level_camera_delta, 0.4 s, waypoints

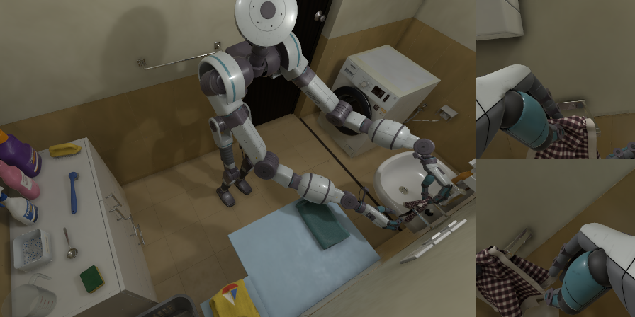R 865 1122 463, 96 23 17, 19 -7 -98, 22, tips 21 37 153, 30 79 155, 6 79 154. L 972 1002 504, -18 80 -57, -60 37 71, 2, tips 21 -46 153, 29 -67 153, 6 -70 153. Base. Camera 2055, 5 82 57, 100 -6 0

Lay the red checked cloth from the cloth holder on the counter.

R554504521500501500499t500500500i500500500m500500500 L500500500500500500498t502490497i500505498m500502499 B500500500
